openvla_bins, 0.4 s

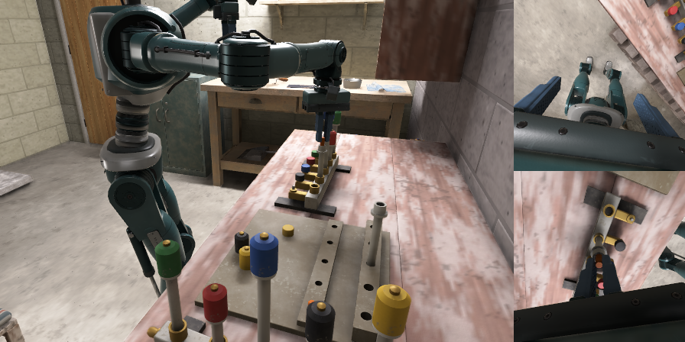R 174 -91 900, 0 91 42, -98 8 -17, 11. L -89 -407 1097, 0 92 40, 25 39 -89, 110. Base. Camera 458, 0 -92 -40

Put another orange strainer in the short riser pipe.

128 133 130 128 128 128 20 128 128 128 128 128 128 255 128 128 128
